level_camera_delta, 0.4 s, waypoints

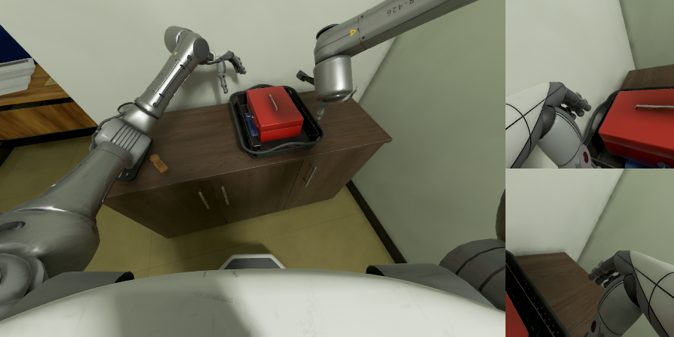R 265 361 515, 9 95 31, 73 -28 63, 100, tips 9 -8 133, 25 108 136, 7 110 135, -12 110 132. L -75 364 688, 34 94 7, -52 25 -82, 100, tips 9 7 133, 25 -110 135, 6 -109 135, -11 -110 132. Camera 554, 0 82 57, 100 0 0

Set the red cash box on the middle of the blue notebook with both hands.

R564471485500500500503t499498499i500504499m500502500r500502500 L453472454499501500503t500504500i500497500m500497500r500496500
